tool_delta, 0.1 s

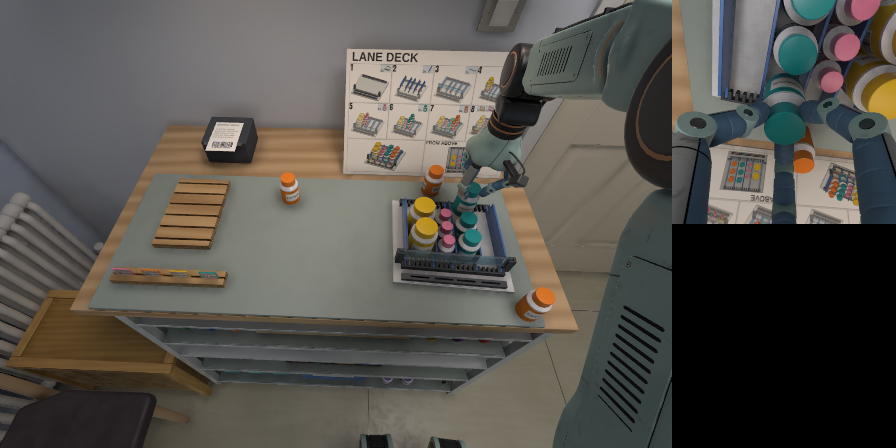R 286 514 465, -2 100 0, -93 -2 37, 28, tips 0 -21 146, 19 11 146, -19 11 146. Base. Head 3 54. Camera 1512, 0 81 59, 100 0 0

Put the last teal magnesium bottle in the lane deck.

R502500520500500500485t500512495i485491493m514493493 B500500500
